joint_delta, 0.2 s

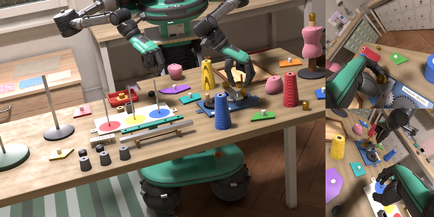R joints 75 58 -64 108 80 -62 2, 517 -135 140, 0 0 -100, 71 71 -1, 30, tips 15 24 125, 24 69 125, 6 69 126, -10 40 66, -22 39 60. L joints 95 4 -95 42 57 -94 106, 664 139 94, 0 -2 -100, -39 -92 2, 22, tips 15 -27 125, 24 -64 126, 6 -65 125, -10 -43 56, -22 -41 51. Torso joints 224. Camera 2001 -187 671, -91 4 -42, 11 98 -14

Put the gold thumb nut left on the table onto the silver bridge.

R500500500501500500501501t500500500m500500500r500500500l500500500 L489423502373497498506485t501493499i499503499m500502499r500501502l501500502
